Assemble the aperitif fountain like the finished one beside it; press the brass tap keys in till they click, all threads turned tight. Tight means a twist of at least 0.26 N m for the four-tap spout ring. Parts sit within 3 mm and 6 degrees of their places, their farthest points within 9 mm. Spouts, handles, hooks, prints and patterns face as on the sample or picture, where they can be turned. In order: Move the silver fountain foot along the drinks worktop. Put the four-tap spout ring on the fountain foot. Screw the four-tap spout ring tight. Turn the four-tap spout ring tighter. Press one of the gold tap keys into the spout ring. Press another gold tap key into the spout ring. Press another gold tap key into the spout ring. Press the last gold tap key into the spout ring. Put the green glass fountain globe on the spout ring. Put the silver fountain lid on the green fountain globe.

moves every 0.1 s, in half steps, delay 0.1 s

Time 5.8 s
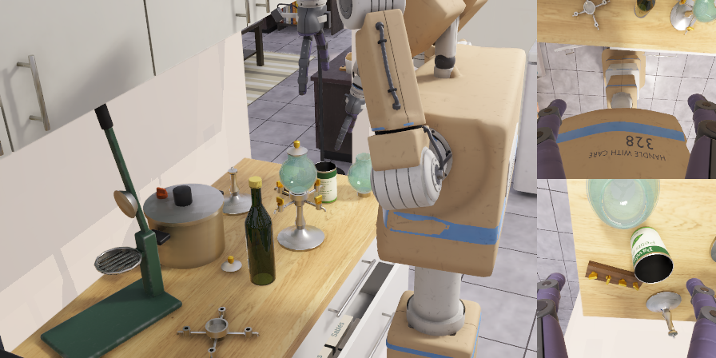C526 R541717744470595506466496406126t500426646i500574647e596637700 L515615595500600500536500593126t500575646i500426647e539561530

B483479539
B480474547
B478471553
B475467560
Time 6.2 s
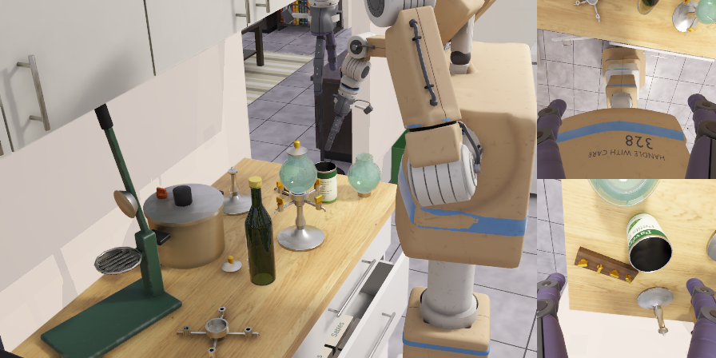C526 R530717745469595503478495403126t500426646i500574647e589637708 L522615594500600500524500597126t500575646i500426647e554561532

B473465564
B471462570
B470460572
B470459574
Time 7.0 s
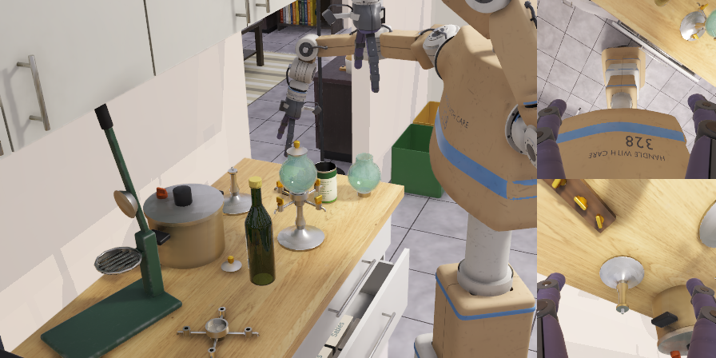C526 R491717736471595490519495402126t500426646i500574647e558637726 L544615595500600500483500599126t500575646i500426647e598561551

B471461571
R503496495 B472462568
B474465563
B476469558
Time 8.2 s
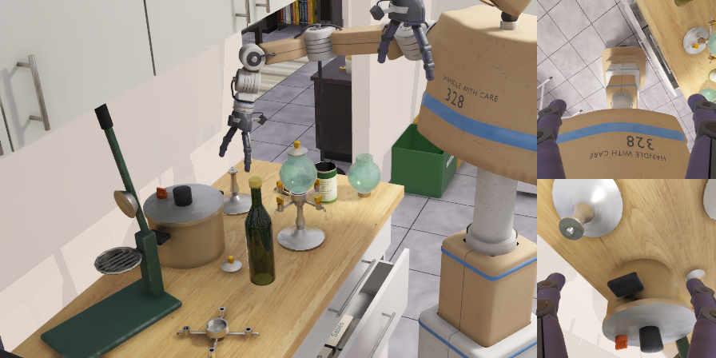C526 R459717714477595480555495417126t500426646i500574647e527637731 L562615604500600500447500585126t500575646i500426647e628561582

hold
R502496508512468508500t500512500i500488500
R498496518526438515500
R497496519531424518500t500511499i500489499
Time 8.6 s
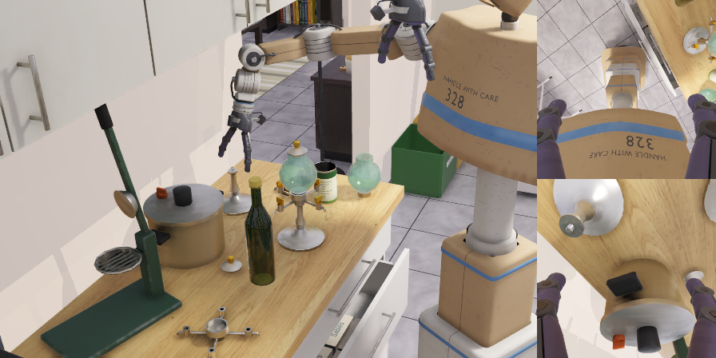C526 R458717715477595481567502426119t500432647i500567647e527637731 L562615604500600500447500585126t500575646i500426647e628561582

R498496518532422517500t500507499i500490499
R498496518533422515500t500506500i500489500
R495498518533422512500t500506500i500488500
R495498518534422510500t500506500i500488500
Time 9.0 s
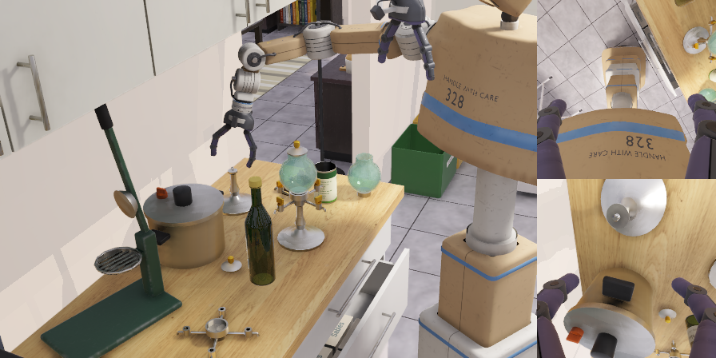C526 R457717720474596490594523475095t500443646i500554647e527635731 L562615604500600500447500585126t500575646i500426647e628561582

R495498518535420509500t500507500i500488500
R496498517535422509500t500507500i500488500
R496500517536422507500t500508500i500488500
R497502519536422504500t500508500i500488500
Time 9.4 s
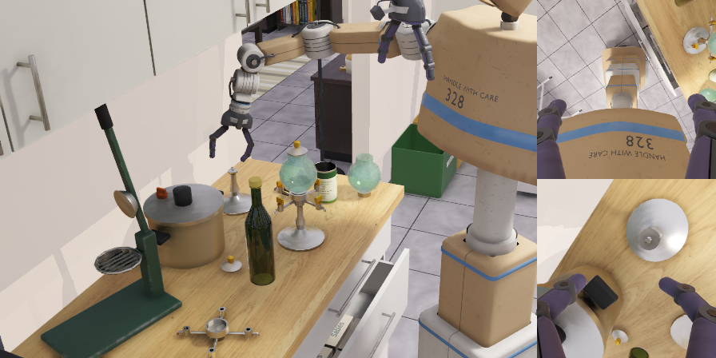C526 R454718724471596498589528536072t500451646i500540647e527634731 L562615604500600500447500585126t500575646i500426647e628561582

R496504517537422503500t500508500i500495500
R497508515538422501500t500508500i500495500
R498512513536424500500t500511500
R500518507530438498500t500502500i500495499
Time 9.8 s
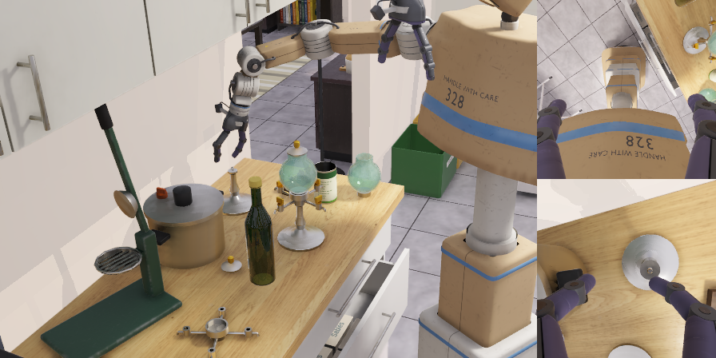C526 R453720728469595506554513583054t500461646i500531647e526634729 L562615604500600500447500585126t500575646i500426647e628561582

R502522504523454498500t500513497i500479494
R504514501513474499500t500502500i500497500
Rt500514497i500485496
Rt500500502i500510503
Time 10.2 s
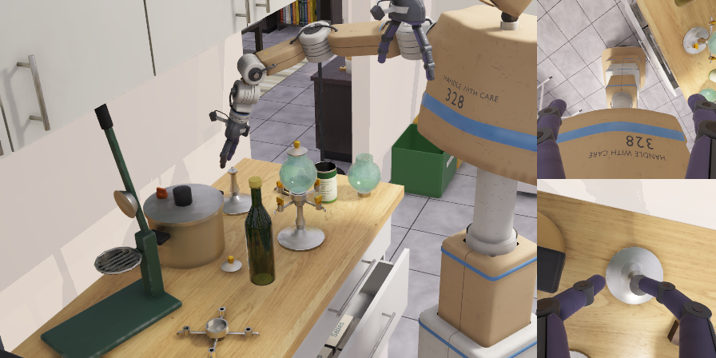C526 R452724729468594510528500596034t500470645i500520645e525636728 L562615604500600500447500585126t500575646i500426647e628561582

Rt500499501i500509502
hold
hold
R507494497
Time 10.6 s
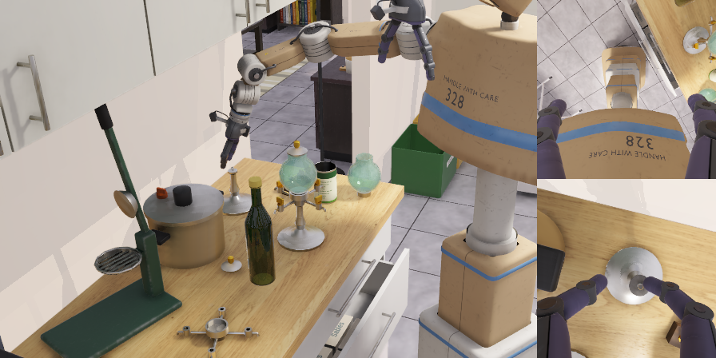C526 R452724729468594510529500596041t500471646i500528647e525636728 L562615604500600500447500585126t500575646i500426647e628561582

R509492497
hold
hold
R504494498
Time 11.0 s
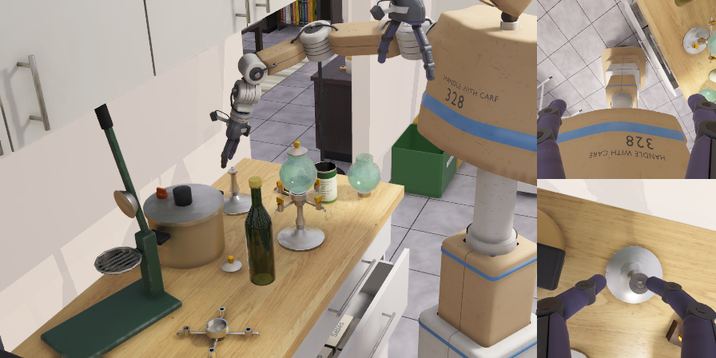C526 R453724729468594510529500596042t500470646i500529647e526635729 L562615604500600500447500585126t500575646i500426647e628561582

hold
R506498499
R517512511
R527530525
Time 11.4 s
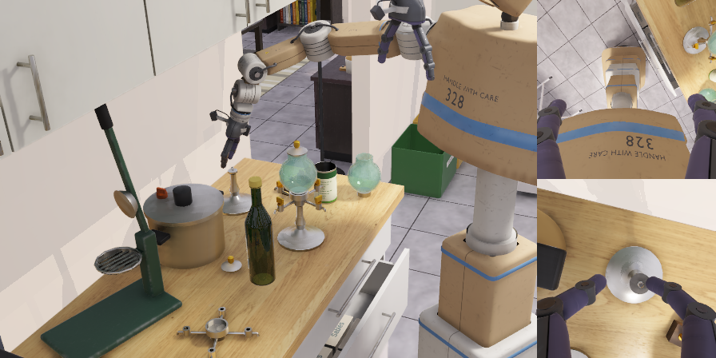C526 R453724729468594510529500596042t500470646i500529647e526636730 L562615604500600500447500585126t500575646i500426647e628561582

R523548523
R514556512
R506548502
R504532498t500504500i500495500
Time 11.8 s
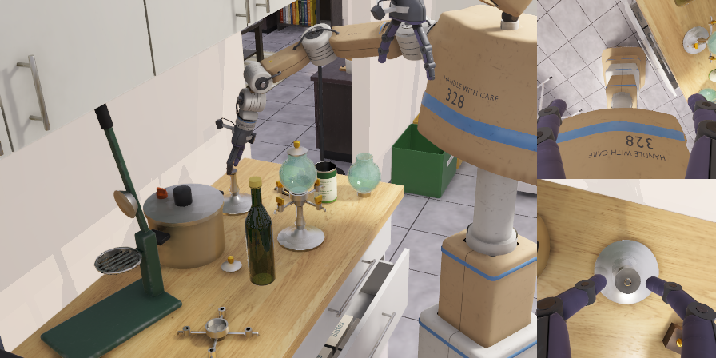C526 R456735733468594510529500596042t500470646i500529647e526641728 L562615604500600500447500585126t500575646i500426647e628561582

R504514498t500505500
R506504499t500505500i500495500
Rt500505500i500495500
R506496499t500505500i500495500
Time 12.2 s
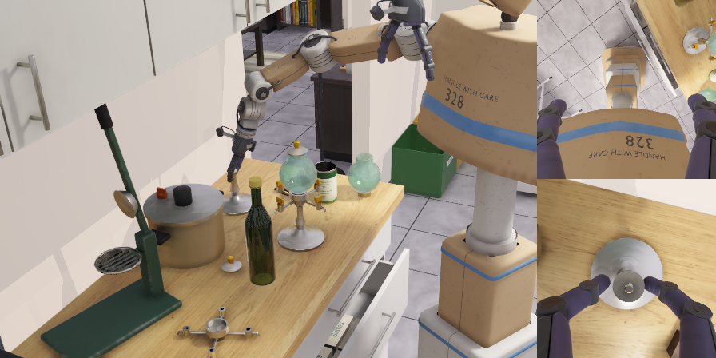C526 R456738733468594510529500596032t500475646i500524647e526642727 L562615604500600500447500585126t500575646i500426647e628561582

Rt500505500i500495500
Rt500505500i500495500
Rt500505500i500495500
Rt500505500i500495500
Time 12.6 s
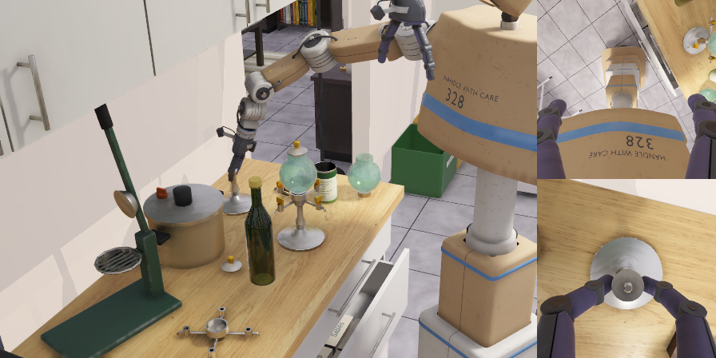C526 R456738733468594510529500596020t500482646i500518647e526642727 L562615604500600500447500585126t500575646i500426647e628561582

Rt500505500i500499500
R506492499t500501500i500497499
R506482499t500513494i500478490
R508470498500502500500t500524487i500462478
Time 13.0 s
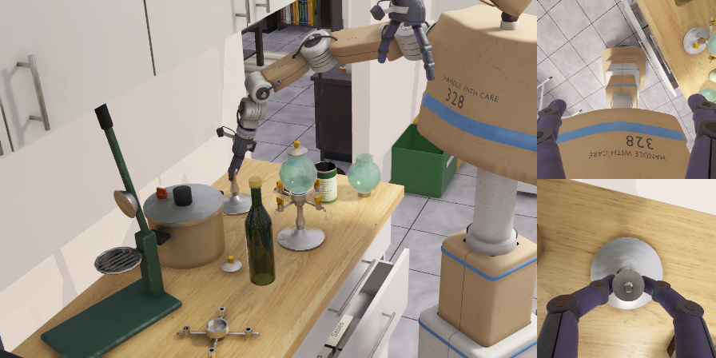C526 R456738733468594510529500596017t500484646i500517647e526642728 L562615604500600500447500585126t500575646i500426647e628561582

R516452494502506501500t500531481i500456470
R532440485503510499500
R559438479504514498500t500530482i500456470
R578456472507514497500
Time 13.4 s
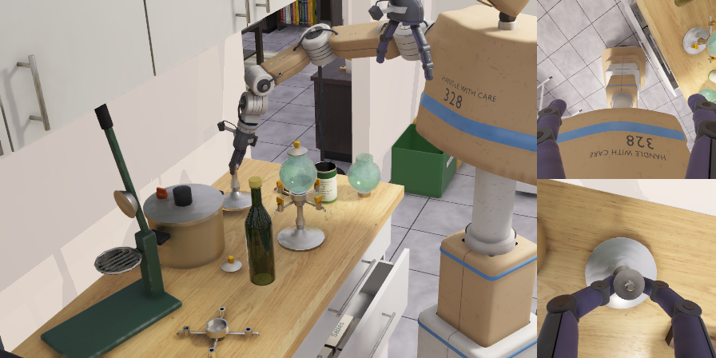C526 R460731731469594513534498594012t500487645i500515646e530636735 L562615604500600500447500585126t500575646i500426647e628561582

R585478470507516497500
R578498472505516496500
R563514477504514498500
R545526482504510498500
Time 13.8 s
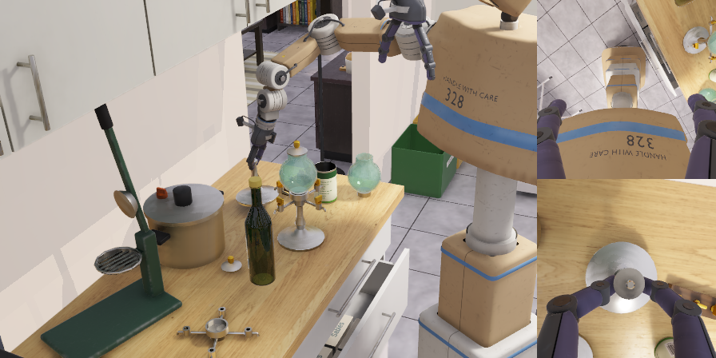C526 R476729726472594520544494590012t500487645i500515647e533634739 L563615604500600500447500585126t500575646i500426647e628561582

R525526490504506498500
R511520495501504498500
R507514497
R507506497
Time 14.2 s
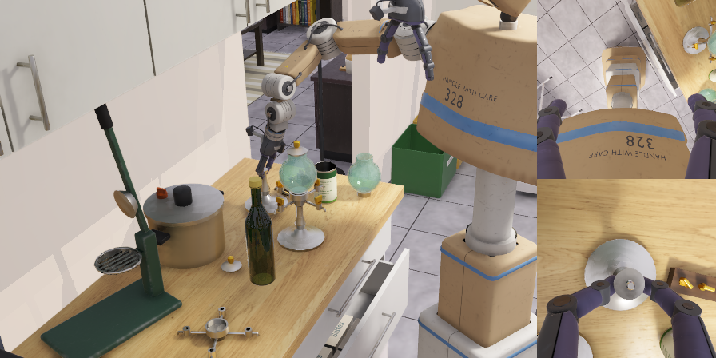C526 R480736725475594523548491588012t500487645i500515647e532637737 L562615604500600500447500585126t500575646i500426647e628561582

R506498499
hold
hold
hold
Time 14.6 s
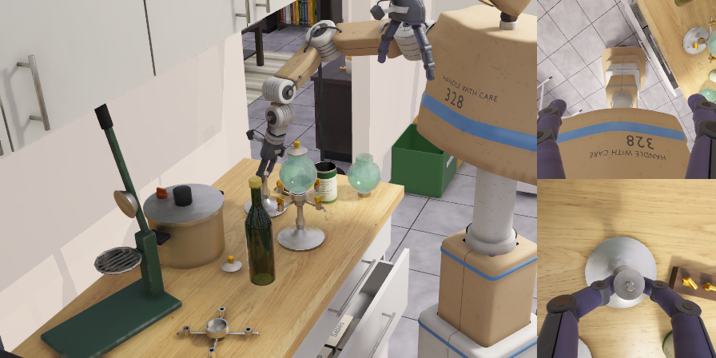C526 R480738725475594523548491588012t500487645i500515647e532638736 L562615604500600500447500585126t500575646i500426647e628561582

hold
R504492498
R501500498t500523488i500464479
R503498499t500508497i500487495
R503496499t500499500i500501500
Rt500497500i500503500
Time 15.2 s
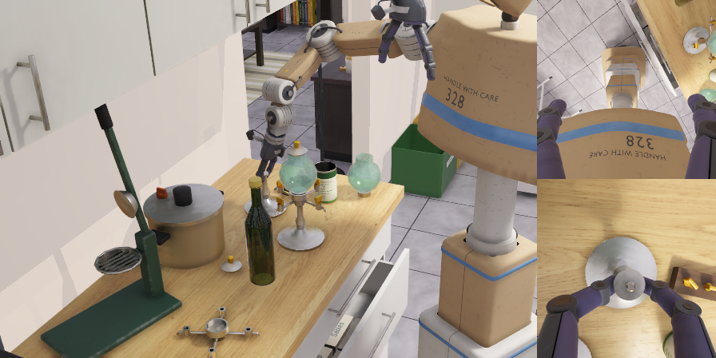C526 R480738725474594523548492587013t500486645i500516647e531638736 L563615604500600500447500585126t500575646i500426647e628561582

Rt500495500i500504500
Rt500485500i500514499
hold
Rt500491501i500509500
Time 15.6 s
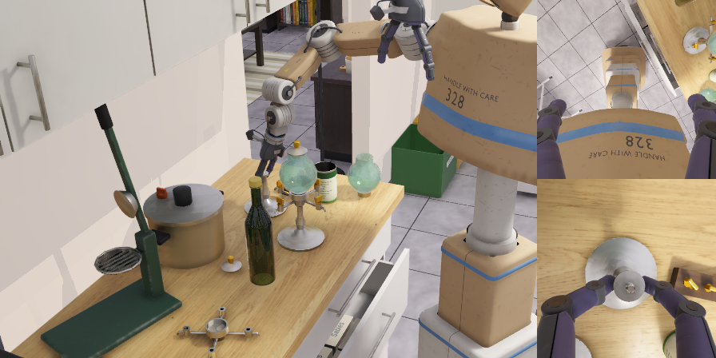C526 R480738725474594523548492588032t500476645i500524647e531638736 L562615604500600500447500585126t500575646i500426647e628561582

Ri500502500
R504480498
R503444499
R498418484497500498500t500489500i500511500
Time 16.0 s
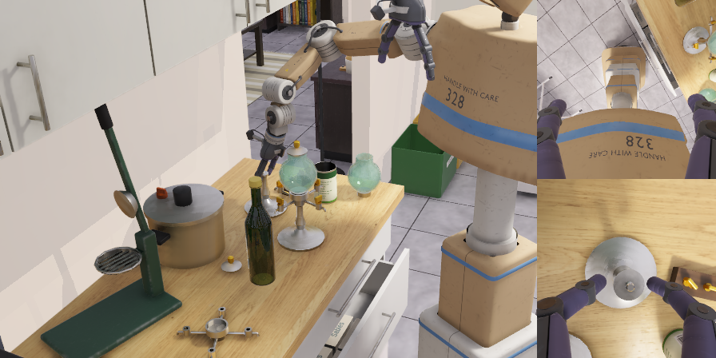C526 R480735725474594523547492588043t500470646i500530647e532636737 L562615604500600500447500585126t500575646i500426647e628561582

R489416455491498489500
R482432426487498484500
R476452405484498480500e450494438
R476468402486498481500e448488427
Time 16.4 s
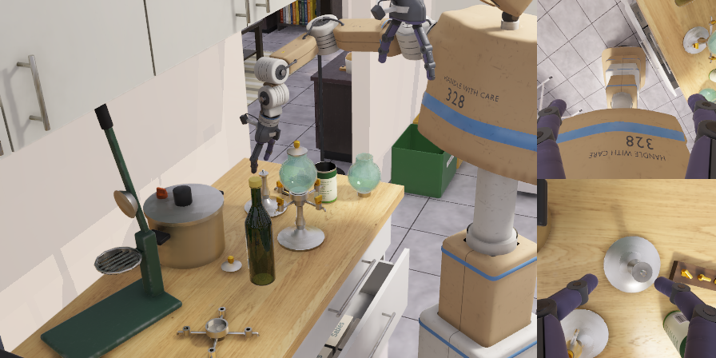C526 R477721714481597516546495589063t500460646i500539647e527633732 L562615604500600500447500585126t500575646i500426647e627561582

R477474418488500485500t500499500e454488429
R489484447491500492500e472490455
R501492477
hold
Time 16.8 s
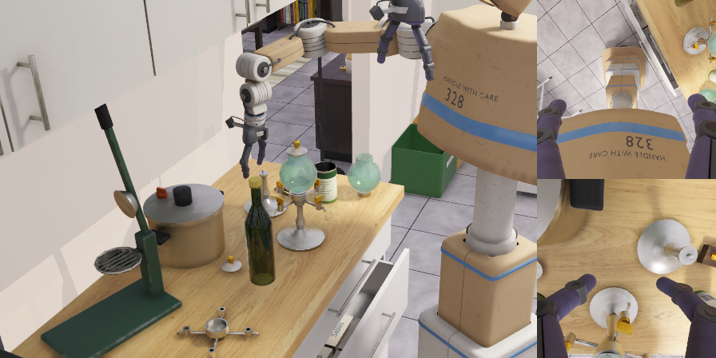C526 R473717699490599508545497589065t500459646i500540647e521631722 L562615604500600500447500585126t500575646i500426647e628562582

R504494501500500500500
hold
hold
B501500503
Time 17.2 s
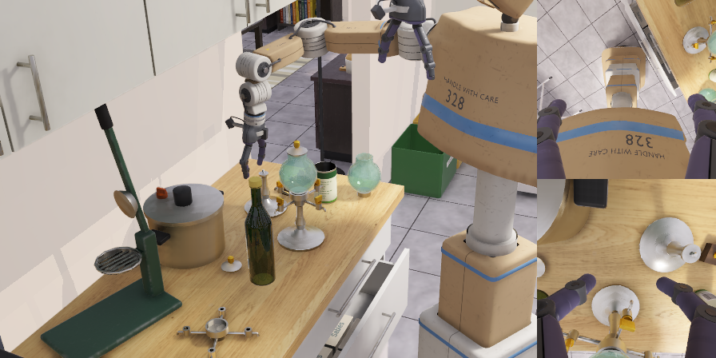C526 R473717699491599508545497589065t500459646i500540647e521631722 L562615604500600500447500585126t500575646i500426647e628562582

B506503510
B513508520
B521514531
B527518541
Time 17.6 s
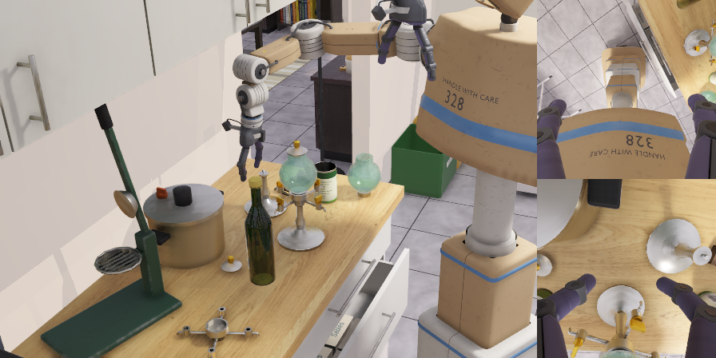C526 R469717690490599507541498591065t500459646i500540647e513631710 L562614599500600499443501582126t500575646i500426647e628562577

B532522550
B537525557
B540527561
B542529566
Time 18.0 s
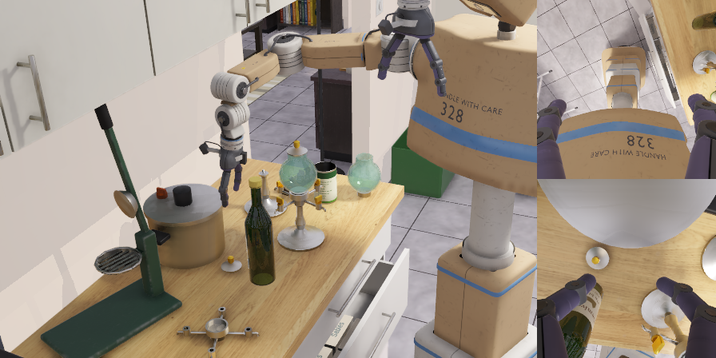C526 R456717649489599506527497596065t500459646i500540647e496631675 L561615572500600500432500573126t500575646i500426647e630562561

B542530566
R506496499 B541528563
B539527561
B534523554
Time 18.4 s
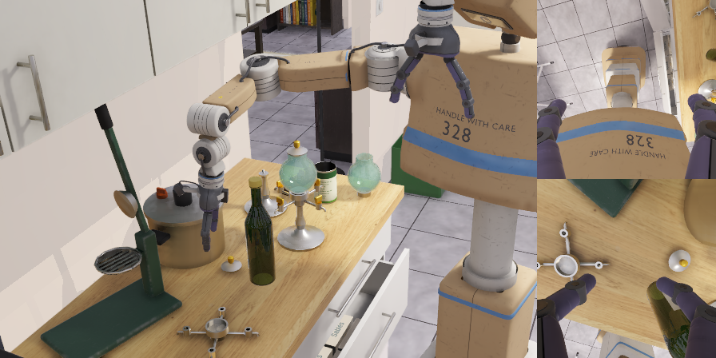C526 R448717597488599504509497600065t500459646i500540647e483631631 L566615541500600500419500559126t500575646i500426647e636562544

B530520547
B524516537
B517512526
B510507515
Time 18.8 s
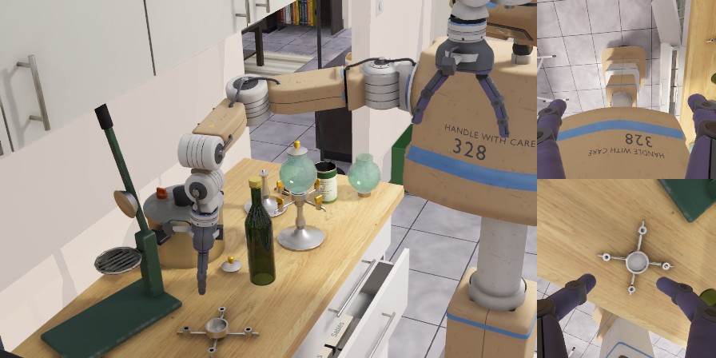C526 R449717562488599502496497600065t500459646i500540647e479631604 L573615522500600500412500548126t500575646i500426647e641562534

hold
hold
hold
hold
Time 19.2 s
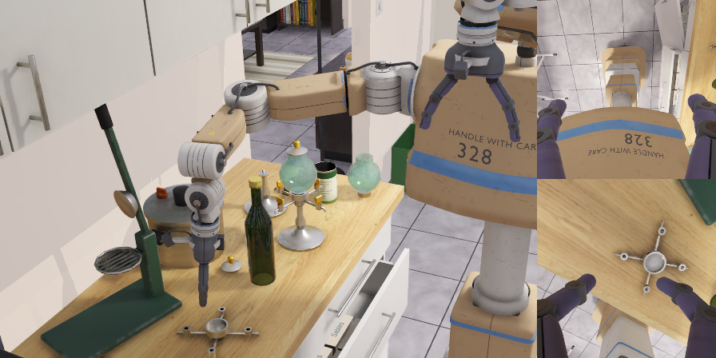C526 R449717558488599502494497600065t500459646i500540647e479631601 L574614520500600500412500547126t500575646i500426647e641562533

hold
hold
hold
hold
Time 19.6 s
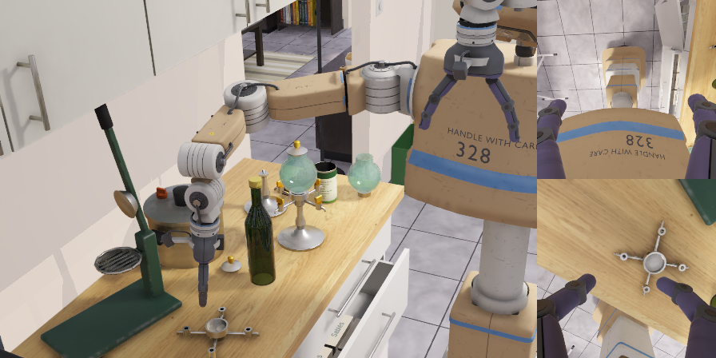C526 R449717557488599502494497600065t500459646i500540647e479631601 L574615519500600500412500547126t500575646i500426647e641562533

hold
hold
R505524518497520498500
R507552536494540494500
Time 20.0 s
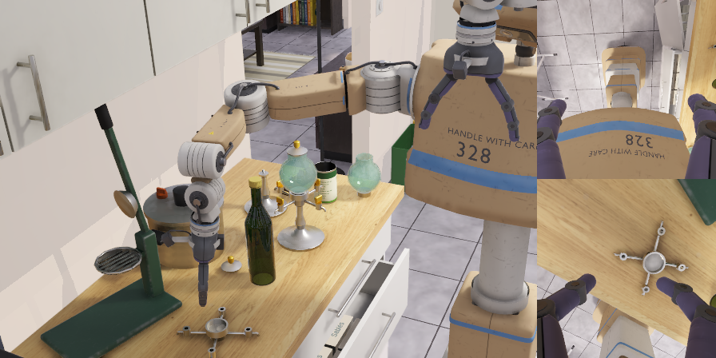C526 R449717557488599502495498600065t500459646i500540647e479632602 L574615519500600500412500547126t500575646i500426647e641562533

R508572553494556491500
R506580559494562491500
R507584555494562491500
R507582548494558491500
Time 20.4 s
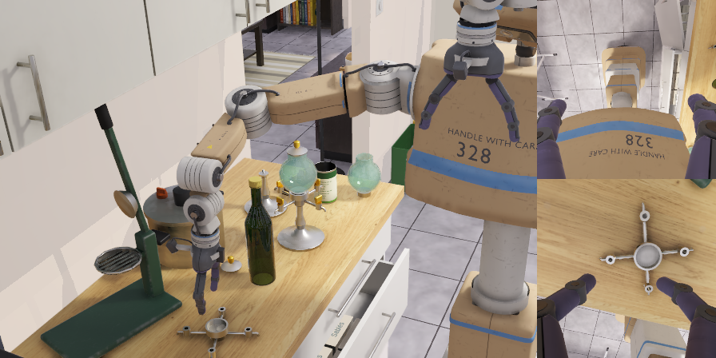C526 R450734568495600502535500594065t500459646i500540647e480639606 L574615519500600500412500547126t500575646i500426647e641562533

R506572530497546493500
R505554515498528496500
R504526505498512499500
hold
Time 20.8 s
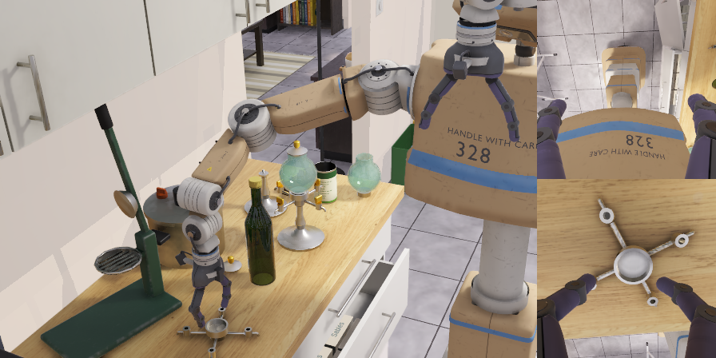C526 R450748573500600500560500580065t500459646i500540647e482645605 L574615519500600500412500547126t500575646i500426647e641562533

hold
hold
R504496501
R507510504
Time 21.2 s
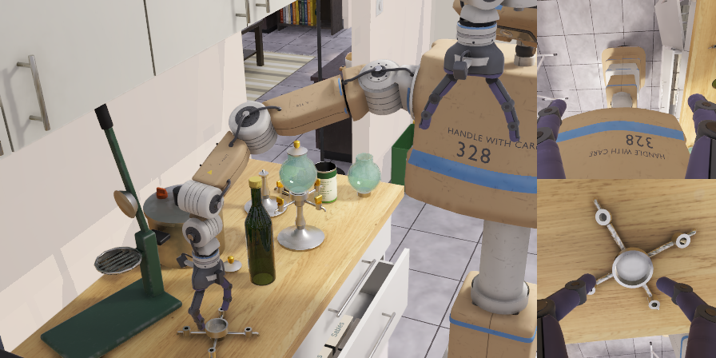C526 R450748574500600500561500579065t500459646i500540647e482645605 L574615519500600500412500547126t500575646i500426647e641562533

R511534509
R511546512
R507538507
R505524503t500505500i500495500
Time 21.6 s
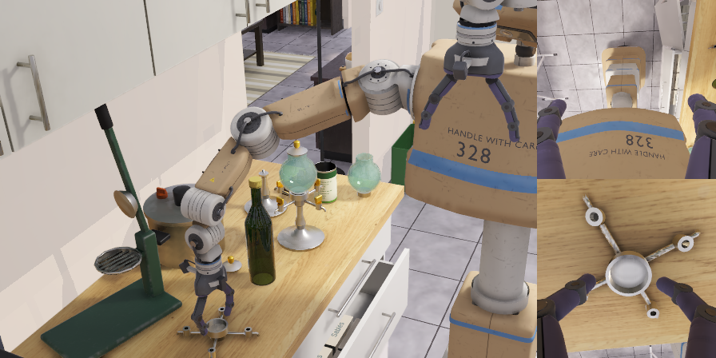C526 R451755575500600500561500580065t500459646i500540647e483650603 L574615519500600500412500547126t500575646i500426647e641562533

R504510501
Rt500505500i500495500
Rt500505500i500495500
R504496501t500505500i500495500
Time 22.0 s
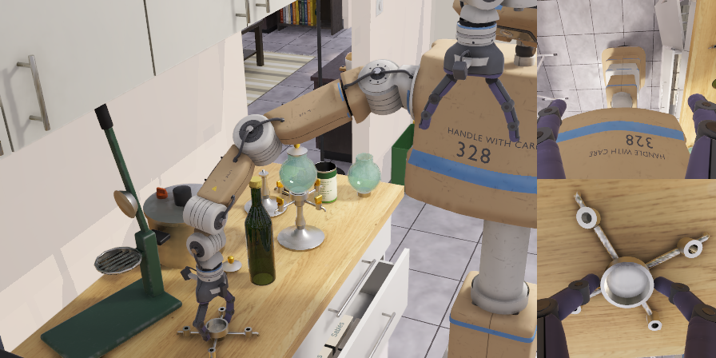C526 R451758575500600500560500580055t500464646i500536647e484651602 L574615519500600500412500547126t500575646i500426647e641562533

Rt500505500i500495500
Rt500501500i500499500
R507476500500502500500t500514496i500480495
R514444497t500526491i500462486
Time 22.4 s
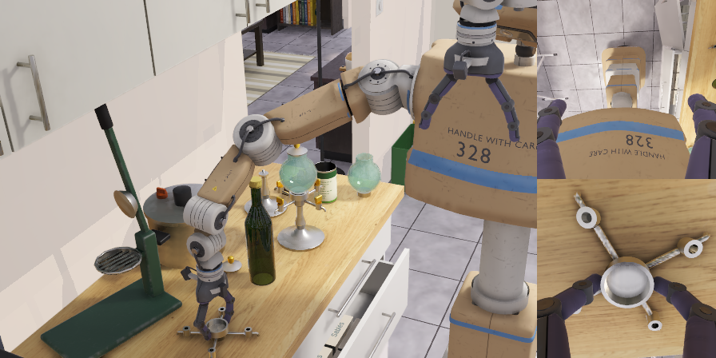C526 R451758575500600500561500580051t500467647i500534647e483651603 L574615519500600500412500547126t500575646i500426647e641562533

R532422488t500534486i500452477
R563418477500502500500
R586426468t500534486i500452476
R596436463500504500500
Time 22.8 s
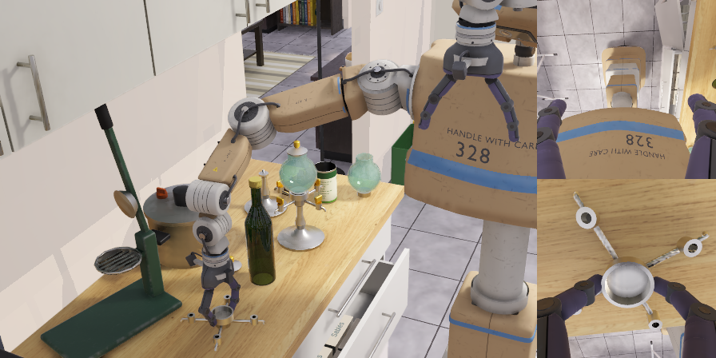C526 R460744572499600500562500579046t500470645i500532646e481641612 L574615519500600500412500547126t500575646i500426647e641562533

R600446461t500533487i500451476
R599450460501504498500
R602450457
R604448459499502497500e495490456
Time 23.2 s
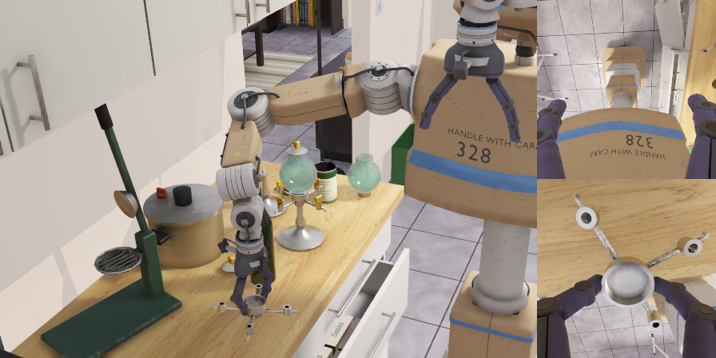C526 R480733564499600500564501577046t500470645i500532646e480640610 L574615519500600500412500547126t500575646i500426647e641562533

R604448459499502497500e494478443
R603450460501504498500e496474430
R604450459501504498500e500468416
R604448459e507454402
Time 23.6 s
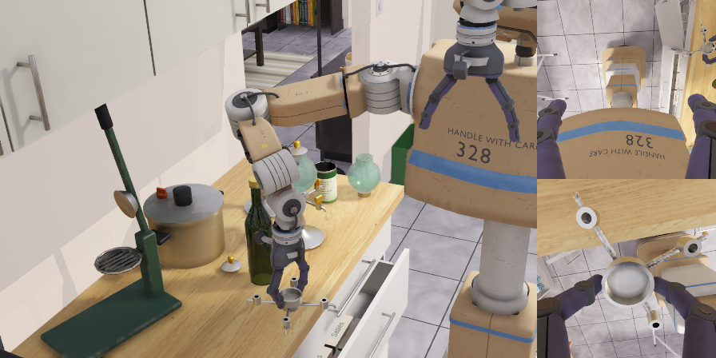C526 R501723555499600500565501576046t500470645i500532646e480635597 L574615519500600500412500547126t500575646i500426647e641562533

R604448459501502498500e516444393
R603448460501504498500e527436393
R600450461e543428392
R603448460501504498500e556420393
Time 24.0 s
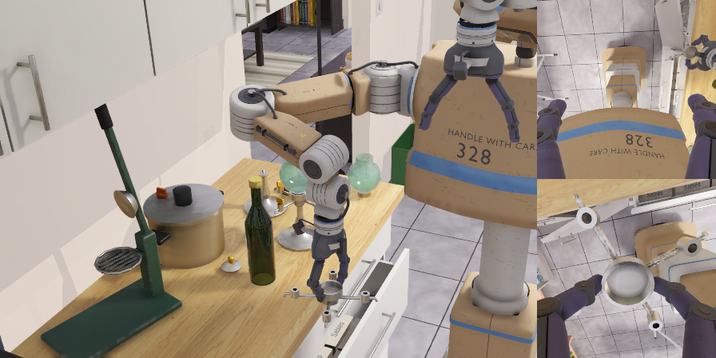C526 R521713547499600499567501574046t500470645i500532646e486621574 L574615519500600500412500547126t500575646i500426647e641562533

R591454467e560434413
R573464474501502498500e550454439
R547476483e529478467
R522486493
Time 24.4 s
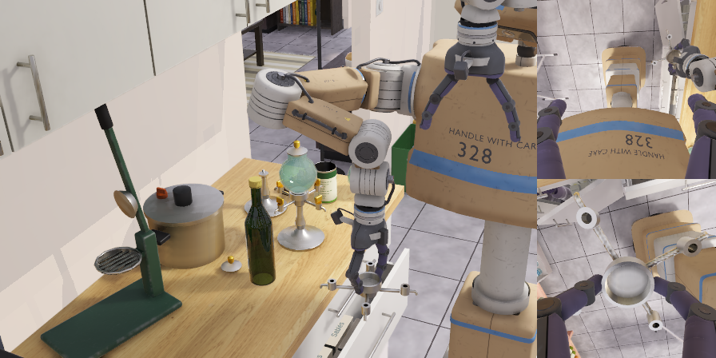C526 R538705540499600500568501573046t500470645i500532646e497611559 L574615519500600500412500547126t500575646i500426647e641562533

R507494500
hold
hold
hold
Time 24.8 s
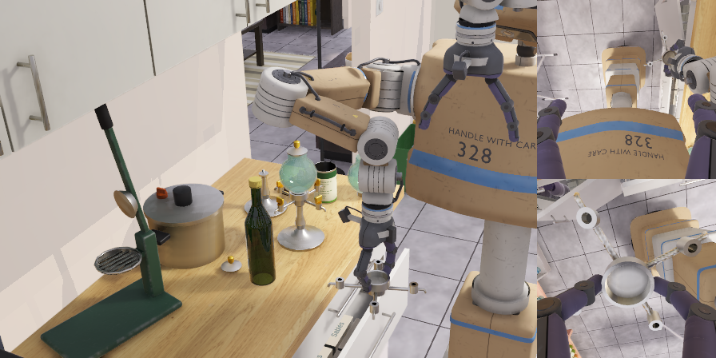C526 R539704540500600500568500573046t500470645i500532646e497611559 L574615519500600500412500547126t500575646i500426647e641562533

hold
R504498501
hold
hold
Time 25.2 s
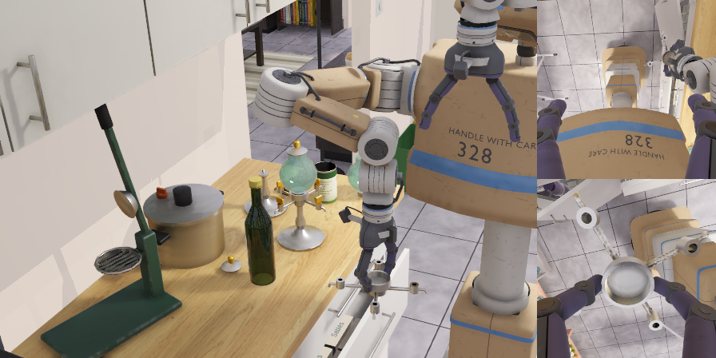C526 R540705540500600500568500573046t500470645i500532646e497611559 L574615519500600500412500547126t500575646i500426647e641562533

hold
hold
hold
B496498496
B488494488
